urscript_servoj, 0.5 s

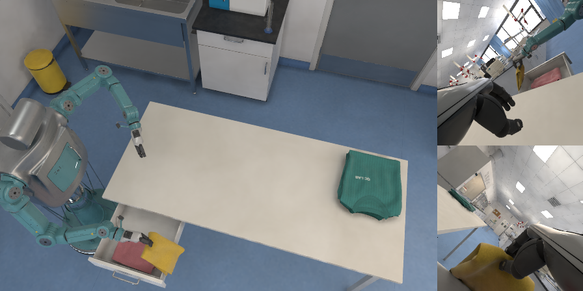R joints 24 17 -23 90 -24 -32 46, 642 -206 927, 66 0 -75, 75 -1 66, 6, tips 16 32 124, 22 51 126, 5 53 125. L joints 33 77 -47 122 91 -26 -25, 426 231 978, 21 -27 -94, -58 74 -34, 30, tips 15 -25 124, 21 -70 125, 4 -70 125. Torso joints 349. Base. Camera 1162 -589 2678, -17 49 -85, 96 29 -3
servoj([0.4220, 0.2884, -0.4022, 1.5624, -0.4141, -0.5516, 0.8086]) # right
rq_move(240) # right
set_thumb([0.016, 0.032, 0.124]) # right
set_index([0.022, 0.051, 0.126]) # right
set_middle([0.005, 0.053, 0.125]) # right
servoj([0.5801, 1.3449, -0.8188, 2.1249, 1.5872, -0.4487, -0.4321]) # left
rq_move(175) # left
set_thumb([0.015, -0.025, 0.124]) # left
set_index([0.021, -0.070, 0.125]) # left
set_middle([0.004, -0.070, 0.125]) # left
set_torso([0.349])
set_base([0.000, 0.000, 0.0000])

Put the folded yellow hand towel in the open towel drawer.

servoj([0.2950, 0.3414, -0.4172, 1.6986, -0.4135, -0.6075, 0.8290]) # right
rq_move(255) # right
set_thumb([0.019, 0.068, 0.108]) # right
set_index([0.018, 0.025, 0.112]) # right
set_middle([0.005, 0.042, 0.119]) # right
servoj([0.5802, 1.3446, -0.8192, 2.1253, 1.5845, -0.4487, -0.4299]) # left
rq_move(176) # left
set_thumb([0.016, -0.025, 0.124]) # left
